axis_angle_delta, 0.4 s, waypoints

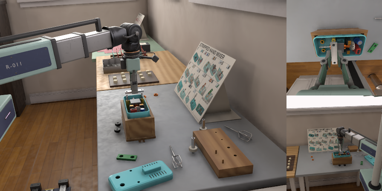R 595 308 167, 0 0 -100, 1 -100 0, 17. Base. Camera 493 -791 562, 12 93 -36, 99 -14 -5

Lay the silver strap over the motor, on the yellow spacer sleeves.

position: -0.1 0.0 -0.4; rotation: -0.01 0.03 1.00 0.4; gripper: 0.9
base: 0.0 0.0 0.0
